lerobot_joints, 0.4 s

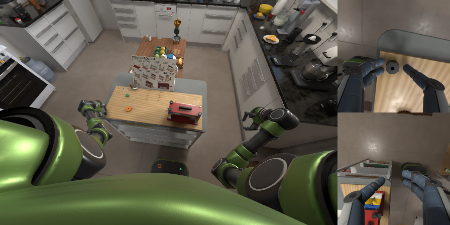R joints 39 4 123 29 -97 143, 432 -438 1163, 0 0 -100, -99 -15 0, 36, tips 0 -27 145, 12 26 147, -12 26 147. L joints 51 28 49 36 -53 118, 489 642 930, 0 -1 -100, 100 9 0, 40, tips 0 29 145, 12 -28 147, -12 -28 147. Torso joints 839. Base. Head 8 62. Camera 98 10 1825, 46 6 -88, 13 -99 0
{"right_j1.pos": 39.3, "right_j2.pos": 4.3, "right_j3.pos": 122.9, "right_j4.pos": 28.9, "right_j5.pos": -96.9, "right_j6.pos": 143.2, "right_grip.pos": 29, "right_thumb_x.pos": 0.0, "right_thumb_y.pos": -27.3, "right_thumb_z.pos": 145.0, "right_index_x.pos": 11.5, "right_index_y.pos": 26.0, "right_index_z.pos": 146.6, "right_middle_x.pos": -11.5, "right_middle_y.pos": 26.2, "right_middle_z.pos": 146.7, "left_j1.pos": 51.0, "left_j2.pos": 28.0, "left_j3.pos": 49.2, "left_j4.pos": 35.9, "left_j5.pos": -52.8, "left_j6.pos": 118.1, "left_grip.pos": 31, "left_thumb_x.pos": 0.0, "left_thumb_y.pos": 29.1, "left_thumb_z.pos": 145.3, "left_index_x.pos": 11.5, "left_index_y.pos": -27.5, "left_index_z.pos": 146.6, "left_middle_x.pos": -11.5, "left_middle_y.pos": -27.8, "left_middle_z.pos": 146.9, "t1.pos": 838.5, "forward.pos": 0.0, "left.pos": 0.0, "turn_left.pos": 0.0, "pan.pos": 7.6, "tilt.pos": 61.9}

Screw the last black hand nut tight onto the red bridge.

{"right_j1.pos": 39.3, "right_j2.pos": 4.3, "right_j3.pos": 122.9, "right_j4.pos": 28.9, "right_j5.pos": -96.8, "right_j6.pos": 143.2, "right_grip.pos": 29, "right_thumb_x.pos": 0.0, "right_thumb_y.pos": -27.0, "right_thumb_z.pos": 144.8, "right_index_x.pos": 11.5, "right_index_y.pos": 25.8, "right_index_z.pos": 147.0, "right_middle_x.pos": -11.5, "right_middle_y.pos": 26.5, "right_middle_z.pos": 147.1, "left_j1.pos": 50.9, "left_j2.pos": 27.9, "left_j3.pos": 49.3, "left_j4.pos": 35.6, "left_j5.pos": -52.7, "left_j6.pos": 118.3, "left_grip.pos": 24, "left_thumb_x.pos": 0.0, "left_thumb_y.pos": 24.1, "left_thumb_z.pos": 145.3, "left_index_x.pos": 11.5, "left_index_y.pos": -22.5, "left_index_z.pos": 146.6, "left_middle_x.pos": -11.5, "left_middle_y.pos": -21.8, "left_middle_z.pos": 146.9, "t1.pos": 838.5, "forward.pos": 0.1, "left.pos": 0.0, "turn_left.pos": 0.0, "pan.pos": 7.6, "tilt.pos": 61.9}
